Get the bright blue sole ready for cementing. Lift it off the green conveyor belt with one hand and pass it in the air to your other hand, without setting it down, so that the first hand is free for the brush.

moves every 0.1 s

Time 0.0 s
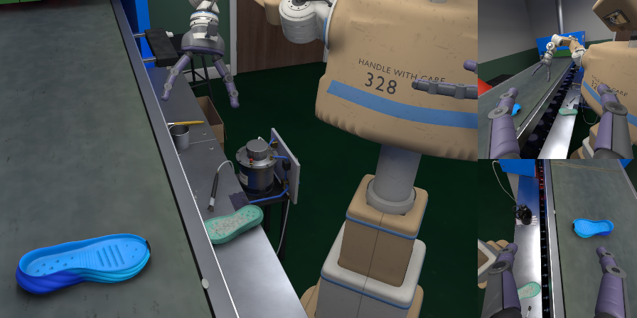C536 R481623472496573432404479482126t500426646i500574647e490577575 L580581415434512574575510565126t500575646i500426647e668603387

R502499501 L502499501
R496500495500504497500
R488501486499509491500t500501500i500499500
R479505476498515485500t500505500i500495500
R472511468498520481500
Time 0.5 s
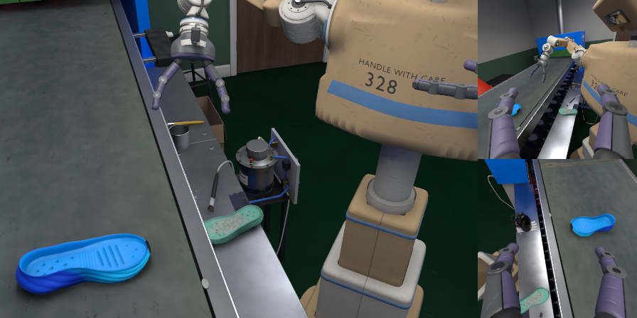C536 R474625465497573432400494497125t500429646i500570647e484579569 L580581415434512574575510565126t500575646i500426647e668603387

R467518463498522483500t500504500i500496500
R465523463497520489500t500504500i500496500
R464525464497519494500i500496500
R465524466498519496500t500503500
R465525465500520496500t500503501i500494501
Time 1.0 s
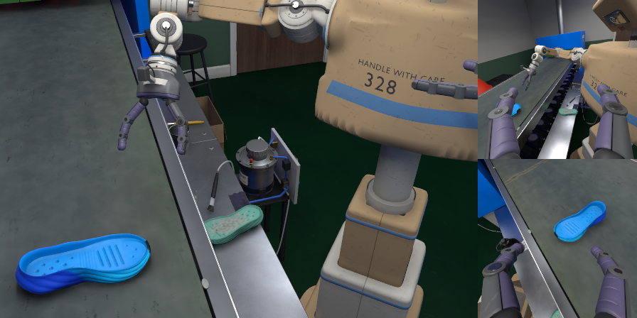C536 R455638446487572432406513531113t500435646i500564647e469597548 L580581415434513574575510565126t500575646i500426647e668603387

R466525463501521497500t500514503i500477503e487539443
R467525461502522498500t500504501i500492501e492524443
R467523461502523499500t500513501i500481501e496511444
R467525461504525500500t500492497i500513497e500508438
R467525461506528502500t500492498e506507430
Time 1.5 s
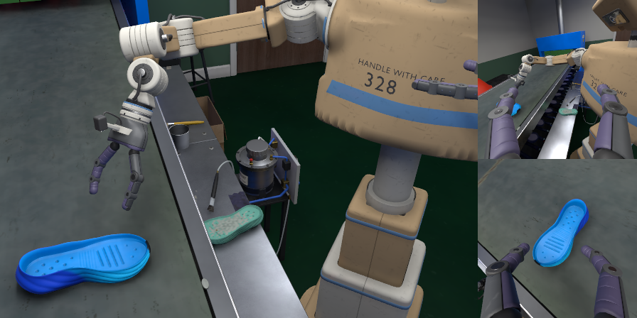C536 R439651428469576443423515562087t500445648i500548649e465609519 L580581415434513574575510565126t500575646i500426647e668603387

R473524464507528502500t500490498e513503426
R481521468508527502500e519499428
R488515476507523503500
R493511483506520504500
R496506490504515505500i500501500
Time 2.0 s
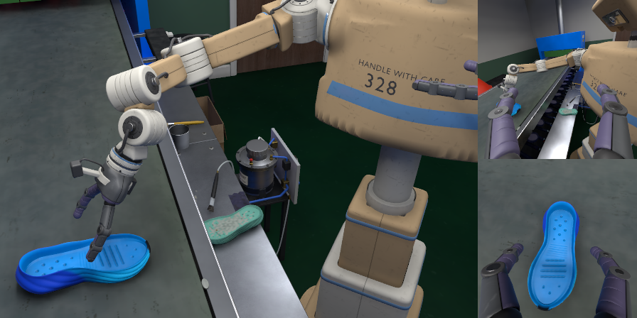C536 R428663413447581473458503591112t500435646i500563646e474609488 L580581414434512574575510565126t500575646i500426647e668604387

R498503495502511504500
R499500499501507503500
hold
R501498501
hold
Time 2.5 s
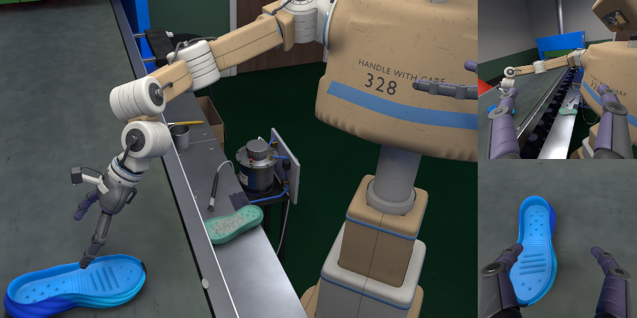C536 R427664412443579479466500594113t500435646i500564646e478608481 L580581415434512574575510565126t500575646i500426647e668604387

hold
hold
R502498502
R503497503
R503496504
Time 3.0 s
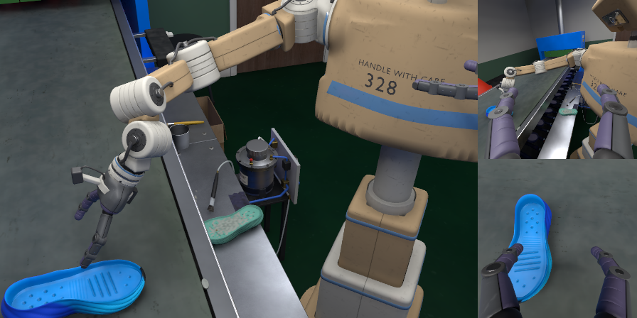C536 R428663412443579479466500594113t500435646i500564646e478608481 L580581414434512574575510565126t500575646i500426647e668604387

hold
R502498502
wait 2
R501498490499499502500t500501500i500499500
R501498477498498504500
R501499468498496507500t500501500
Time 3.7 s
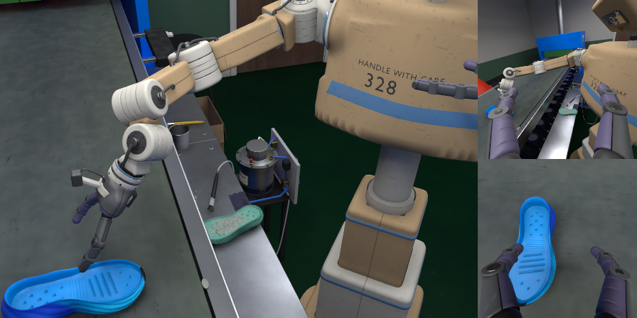C536 R427663407441578477465500594111t500436646i500564646e480608479 L580581415434513574575510565126t500575646i500426647e668604387

R501503465497495509500
R500512471496496509500
R500522481497497507500t500505500i500494500
R501529492498498504500t500510500
R501530499i500494500
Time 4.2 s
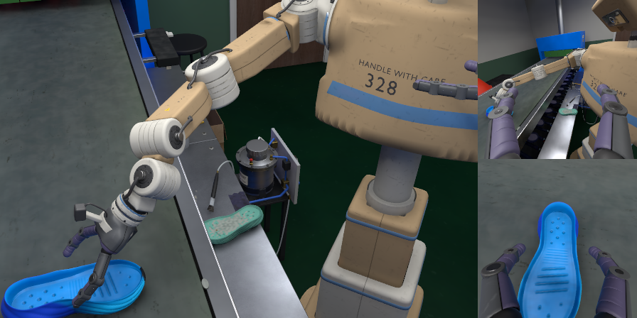C536 R427672394434570471460500591102t500441646i500559646e489612470 L580581414434512574575510565126t500575646i500426647e668604387

R501526502t500501500i500494500
R502518503t500499500
R503509504t500499500
Rt500503500
Rt500502500i500495500
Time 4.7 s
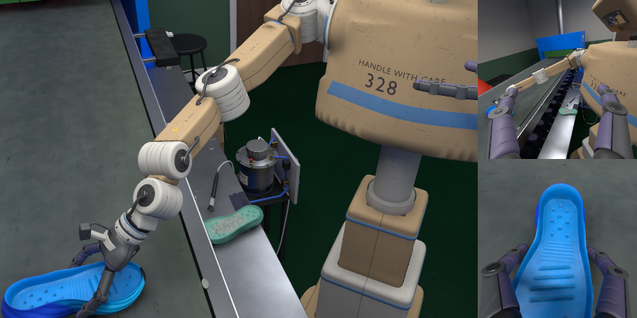C536 R427681394434569471459500591093t500444646i500554646e493616467 L580581414434512574575510565126t500575646i500426647e668604387

Rt500507501i500488501
Rt500501500i500501500
Ri500504500
Rt500501500i500494500
Rt500508500i500483499
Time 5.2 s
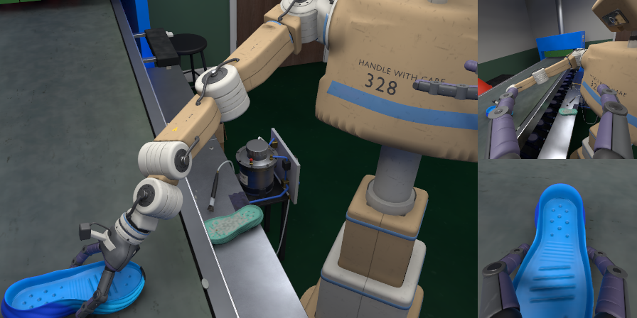C536 R427681394434569471459500591087t500447646i500550647e493616468 L580581414434512574575510565126t500575646i500426647e668604387

Rt500515500i500474498
Rt500515500
R502493503t500515499i500476497
R502485503i500476496
R503472503i500476496
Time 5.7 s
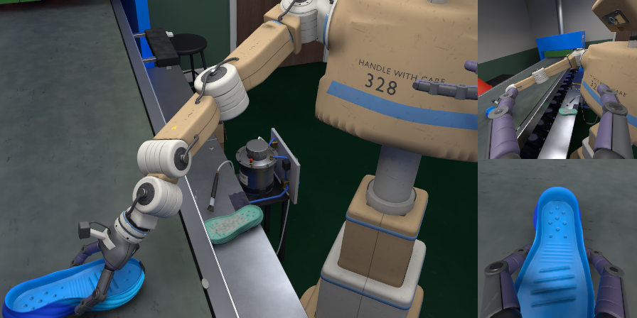C536 R427680394434569471459500591073t500455646i500544647e492615468 L580581414434512574575510565126t500575646i500426647e668604387

R503459505t500509500
R503455505
R503462504500499500500
R503473503
hold
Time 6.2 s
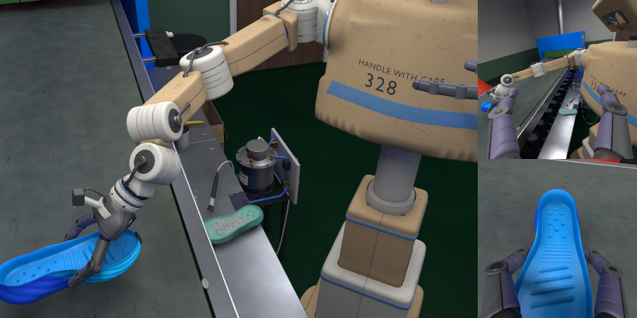C536 R427661394434569470458500591068t500455646i500540647e485607472 L580581415434512574575510565126t500575646i500426647e668604387

R502495503
Rt500509500i500482497
hold
R508496500499497500500t500516498i500476495 L498501501499500499500
R518492496499490501500 L493505499499501497500
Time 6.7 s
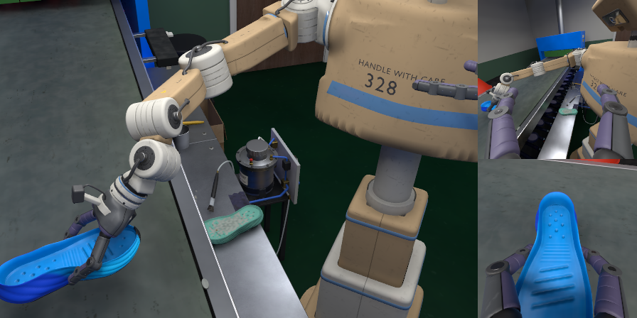C536 R428660394435569469457500590065t500458646i500539646e485607473 L580582414434513574575510565126t500575646i500426647e668603387

R531489494499482501500 L488509497498502495500t500488500i500512500
R544485495499476501500i500475495 L483512496497502494500
R551483499499473501500 L481514495496502493500t500489500i500511500
R553482503499473501500 L481515495496501493500t500496501i500502501e482471502
R554482506499473500500 L482515494495501493500t500490502i500519502e482469503
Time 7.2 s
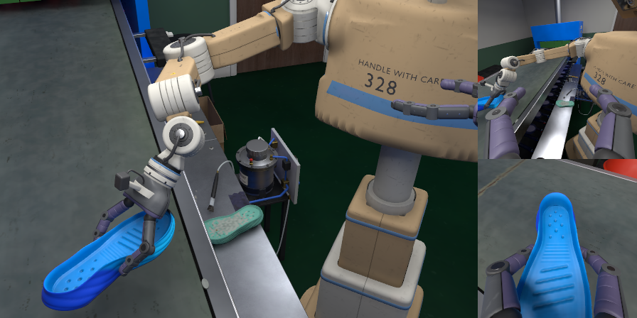C536 R447654391448567446428500570061t500460645i500537647e475607486 L572588411439522576579505562106t500562646i500439647e660593386

R554481509498474500500 L484514494494500493500t500501499i500503499
R555482511499475500500 L485515494493500493500t500501498
R553481512499476499500 L485513495493500494500t500502499i500500499
R552482513499476499500 L486514495492500494500t500499500i500497500
R552483514500476500500 L486514495492499493500t500499500i500498500
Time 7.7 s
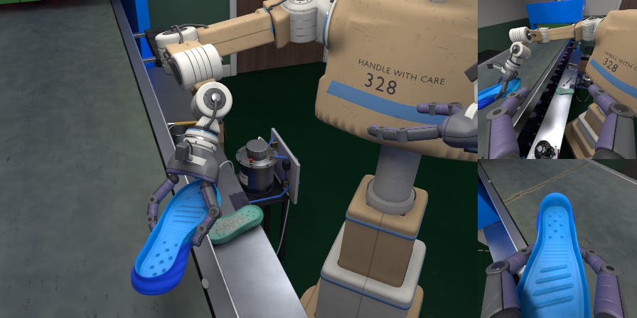C536 R474645396476565428405501532059t500460645i500536647e469606497 L563596407443537574580502560098t500560646i500445647e649580390

R553482515500477500500 L487514495491499493500
R553482515500477500500 L488514495491500494500
R553482516500477500500 L488513495491500494500
R552482517500477500500 L489513495490500494500
R552483518500478500500 L489513495489501494500
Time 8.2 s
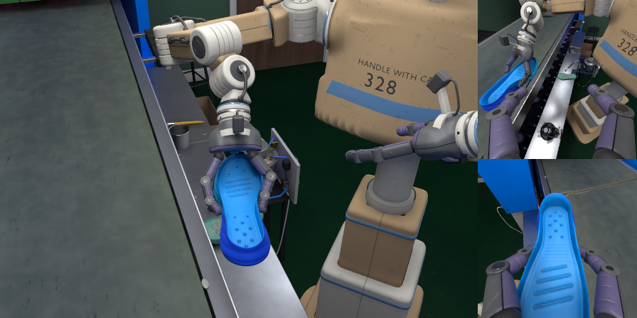C536 R503636404508564424401500489058t500461645i500535647e468603500 L555605403450555566580502560100t500559646i500442647e636570396

R553483519500477500500 L490514494489501494500
R550483517500478500500 L491513494490501494500
R545485515501480500500e502490492 L492512495491501495500
R539487513501484500500 L494510496492501495500
R532489511500487501500 L496508497493501496500
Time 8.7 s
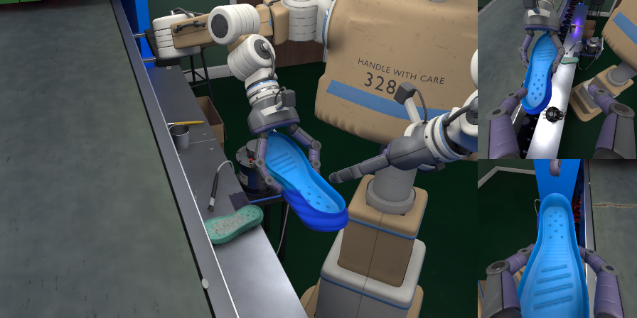C536 R527630413533565432410499456057t500461645i500535647e469598498 L550612399458571557582503557100t500559646i500442647e624567405

R525491510500489501500 L498506499494501497500
R518493508500492500500 L499503500496500498500
R512495505500495500500 L500501500497500499500
hold
hold
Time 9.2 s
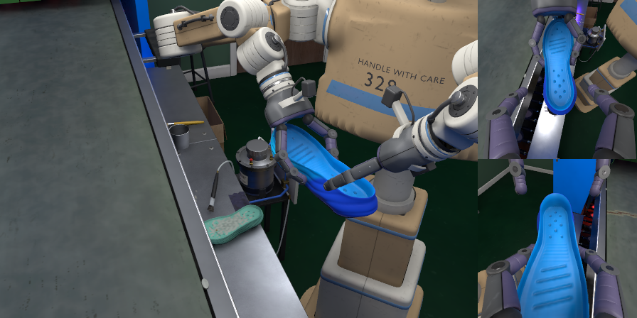C536 R535627416541565436416499445057t500461645i500534647e469597495 L548614398461576552583503556100t500559646i500442647e620567408

hold
R502498501
hold
L505499503
L506499504
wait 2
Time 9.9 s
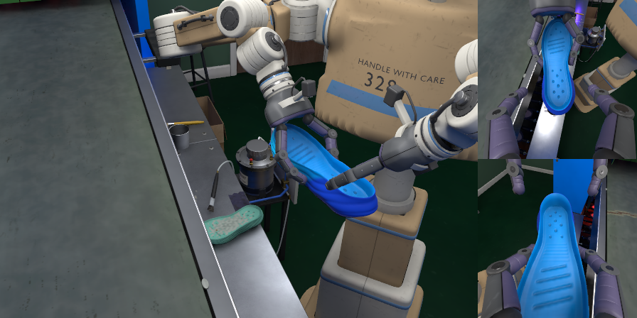C536 R535627416541565436416499445057t500461645i500534647e469597495 L549614398461576552583504556100t500559646i500442647e621566407

hold
L497509509
L493519516501500499500t500495500i500504500
L490526520
L490526520501500499500t500495500i500504500
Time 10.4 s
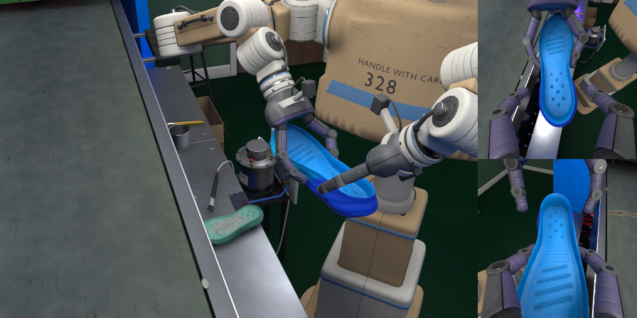C536 R535627416541565436416499445057t500461645i500534647e469597495 L545621403462576553583502556094t500555646i500445647e619570407

L492522517i500504500
L495515513i500504500
L499508508t500498500i500504500
Lt500497500i500504500
Lt500497500i500505500
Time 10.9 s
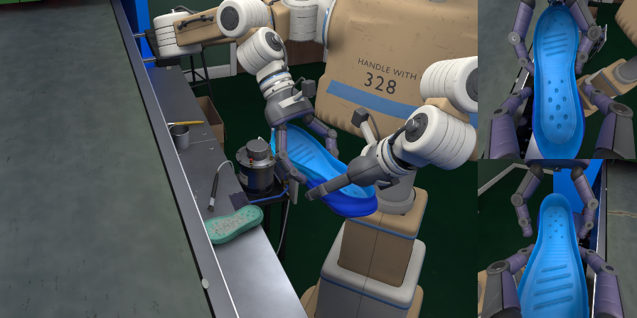C536 R535627416541565436416499445057t500461645i500534647e469597495 L542629408463576554583501556085t500552646i500450647e618574406

Lt500497500i500505500
Lt500497500i500505500
Lt500497500i500505500
Lt500497500i500505500
Lt500502500i500505500
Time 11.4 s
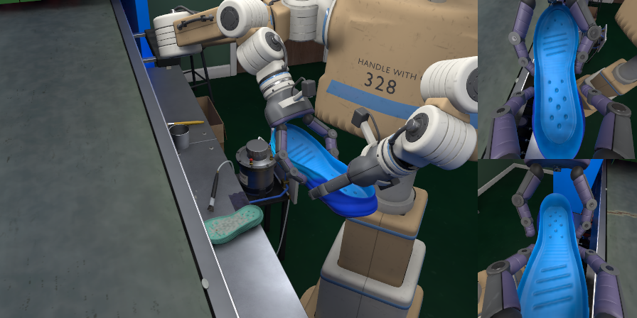C536 R535627416541565436416499445057t500461645i500534647e469597495 L542629408463576554583501556072t500547646i500458647e618574406

Li500505500
Lt500501500i500501500
Lt500492500i500509499
Lt500483499i500521496
Lt500476497i500533492
Lt500480497i500533491
Lt500476495i500537489
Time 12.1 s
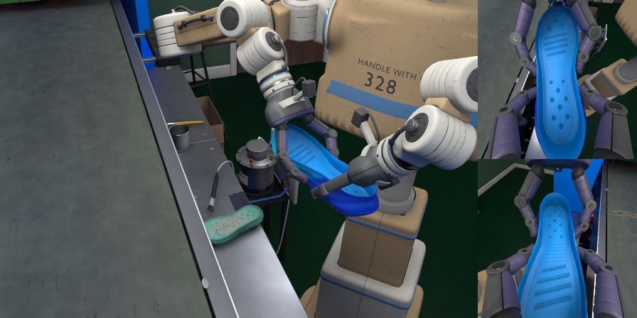C536 R535627416541565436417499445054t500461645i500532646e469597495 L542629408463576553583501556058t500540646i500465646e618574406

Lt500475494i500537488
Rt500512499i500484496
Rt500504500i500495499
Rt500498500i500503500
Rt500495500i500505500
